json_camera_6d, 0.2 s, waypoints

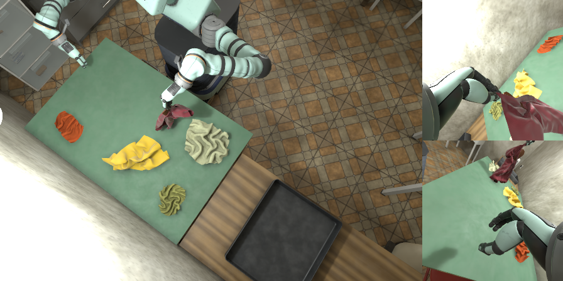R -595 -367 1277, 1 25 97, 67 72 -19, 40, tips 13 13 105, 18 66 105, 3 66 105. L -161 -131 1029, -20 44 88, 67 -59 45, 0, tips 10 -37 104, 18 -37 104, 4 -37 105. Base. Camera 1245, -1 -25 -97
{"right": {"position": [-0.595, -0.367, 1.277], "rotation": [0.743, -0.649, 0.161, 0.669, 0.719, -0.190], "gripper": 0.040, "thumb": [0.013, 0.013, 0.105], "index": [0.018, 0.066, 0.105], "middle": [0.003, 0.066, 0.105]}, "left": {"position": [-0.161, -0.131, 1.029], "rotation": [-0.712, -0.678, 0.181, 0.674, -0.589, 0.446], "gripper": 0.000, "thumb": [0.010, -0.037, 0.104], "index": [0.018, -0.037, 0.104], "middle": [0.004, -0.037, 0.105]}, "base": [0.000, 0.000, 0.000]}

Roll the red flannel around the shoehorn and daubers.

{"right": {"position": [-0.595, -0.367, 1.277], "rotation": [0.743, -0.649, 0.160, 0.669, 0.718, -0.191], "gripper": 0.040, "thumb": [0.013, 0.013, 0.105], "index": [0.018, 0.066, 0.105], "middle": [0.003, 0.066, 0.105]}, "left": {"position": [-0.163, -0.133, 1.025], "rotation": [-0.712, -0.679, 0.180, 0.671, -0.582, 0.460], "gripper": 0.000, "thumb": [0.018, -0.070, 0.084], "index": [0.014, -0.017, 0.091], "middle": [0.005, -0.027, 0.098]}, "base": [0.000, 0.000, 0.000]}
